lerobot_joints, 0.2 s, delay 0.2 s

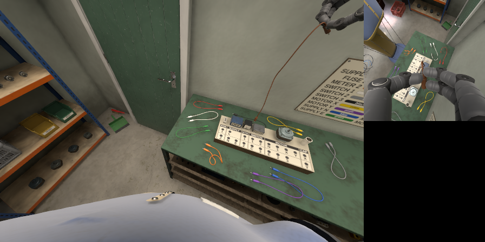R joints 151 44 -138 90 -78 62 119, 718 -363 627, -8 42 -91, 98 18 -1, 2, tips 0 -15 159, 15 6 161, -15 14 160. Torso joints 785. Base. Camera 131 12 753, 60 12 -79, 19 -98 0
{"j1.pos": 150.8, "j2.pos": 44.4, "j3.pos": -138.2, "j4.pos": 90.4, "j5.pos": -78.0, "j6.pos": 61.7, "j7.pos": 118.6, "grip.pos": 2, "thumb_x.pos": 0.0, "thumb_y.pos": -14.7, "thumb_z.pos": 158.9, "index_x.pos": 15.2, "index_y.pos": 6.5, "index_z.pos": 160.7, "middle_x.pos": -15.2, "middle_y.pos": 14.0, "middle_z.pos": 160.4, "t1.pos": 784.7, "forward.pos": 0.0, "left.pos": 0.0, "turn_left.pos": 0.0}

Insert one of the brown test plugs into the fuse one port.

{"j1.pos": 150.7, "j2.pos": 44.6, "j3.pos": -138.3, "j4.pos": 90.2, "j5.pos": -78.1, "j6.pos": 62.1, "j7.pos": 118.2, "grip.pos": 0, "thumb_x.pos": 0.0, "thumb_y.pos": -11.5, "thumb_z.pos": 157.4, "index_x.pos": 15.2, "index_y.pos": 4.0, "index_z.pos": 159.3, "middle_x.pos": -15.2, "middle_y.pos": 11.0, "middle_z.pos": 159.0, "t1.pos": 784.7, "forward.pos": 0.6, "left.pos": 51.3, "turn_left.pos": 1.7}
